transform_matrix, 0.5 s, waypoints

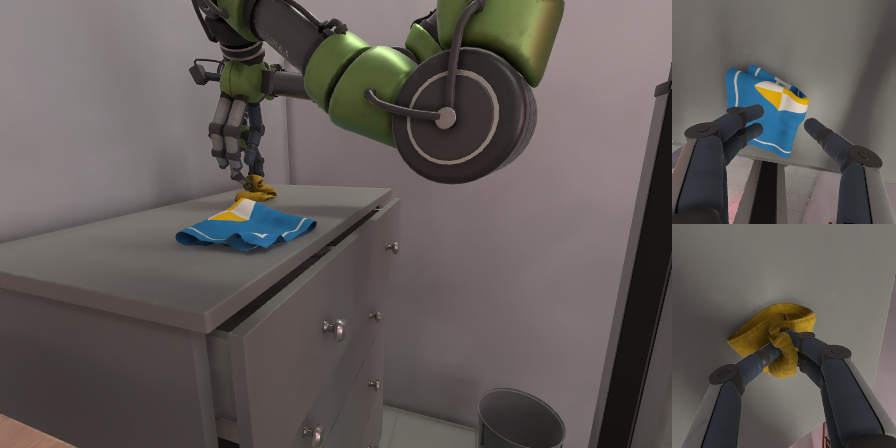R 681 -105 229, 6 -42 -91, 3 -91 42, 0, tips 0 -10 145, 12 6 147, -12 6 147. L 491 125 301, 17 2 -98, 28 -96 3, 45, tips 0 31 146, 12 -30 147, -12 -31 147. Base. Camera 90 542 328, 47 -85 -24, -88 -48 -2
right matrix: 0.998 0.026 0.057 0.681 0.047 -0.908 -0.416 -0.105 0.041 0.418 -0.908 0.229; gripper: 0.000; thumb: 0.000 -0.010 0.145; index: 0.012 0.006 0.147; middle: -0.012 0.006 0.147
left matrix: 0.946 0.276 0.173 0.491 0.276 -0.961 0.024 0.125 0.173 0.025 -0.985 0.301; gripper: 0.045; thumb: 0.000 0.031 0.146; index: 0.012 -0.030 0.147; middle: -0.012 -0.031 0.147
base: 0.000 0.000 0.000

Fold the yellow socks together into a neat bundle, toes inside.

right matrix: 1.000 -0.016 -0.005 0.689 -0.016 -0.888 -0.460 -0.096 0.003 0.460 -0.888 0.221; thumb: 0.000 0.000 0.141; index: 0.012 -0.003 0.143; middle: -0.012 -0.003 0.143
